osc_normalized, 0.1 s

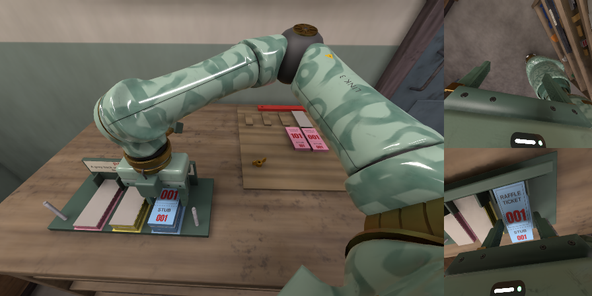R 430 -77 61, 1 0 -100, -64 -77 0, 62. L 320 404 58, 0 0 -100, 0 -100 0, 110. Base. Head -37 41. Camera 200 -50 385, 60 -45 -66, -60 -80 0

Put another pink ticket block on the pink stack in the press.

[-0.002, -0.022, 0.097, 0.000, 0.000, 0.000, -0.13, 0.000, 0.000, 0.000, 0.000, 0.000, 0.000, -1.00, 0.000, 0.000, 0.000, 0.000, 0.000]
